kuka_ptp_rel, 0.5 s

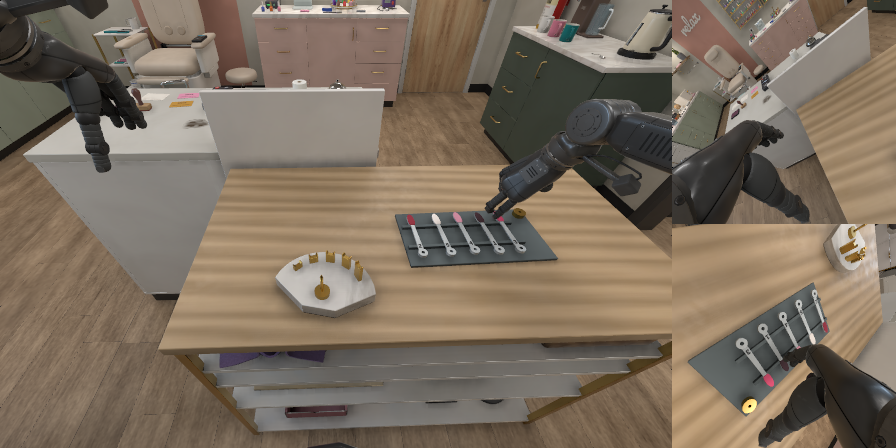R joints 114 64 -119 75 108 -64 -98, 540 -489 103, 41 -46 -79, -2 86 -51, 96, tips 15 -12 123, 24 105 124, 6 106 125, -10 40 66, -21 39 60. L joints 108 51 -70 102 -103 95 -132, 500 237 320, 0 0 -100, -100 0 0, 96, tips 15 12 123, 21 -106 124, 4 -106 125, -13 -107 122, -28 -104 102. Torso joints 284. Camera 98 -12 518, 71 -9 -70, -13 -99 1

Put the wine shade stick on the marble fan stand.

R: PTP_REL {A1 6.27, A2 -1.58, A3 -7.24, A4 -5.70, A5 20.84, A6 -9.42, A7 -4.18}
